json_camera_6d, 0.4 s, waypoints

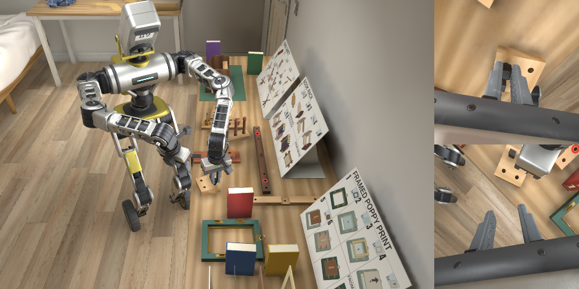R -126 80 1259, 23 54 81, 85 29 -43, 34. L -7 143 1379, -2 73 68, -94 22 -27, 13. Base. Camera 1068, 0 -76 -65
{"right": {"position": [-0.126, 0.080, 1.259], "rotation": [0.471, -0.791, 0.390, 0.851, 0.293, -0.435], "gripper": 0.034}, "left": {"position": [-0.007, 0.143, 1.379], "rotation": [0.352, 0.647, -0.677, -0.936, 0.224, -0.272], "gripper": 0.013}, "base": [0.000, 0.000, 0.000]}

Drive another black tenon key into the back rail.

{"right": {"position": [-0.126, 0.080, 1.259], "rotation": [0.471, -0.791, 0.390, 0.851, 0.293, -0.435], "gripper": 0.034}, "left": {"position": [-0.007, 0.026, 1.279], "rotation": [0.351, 0.648, -0.676, -0.936, 0.224, -0.271], "gripper": 0.000}, "base": [0.000, 0.000, 0.000]}
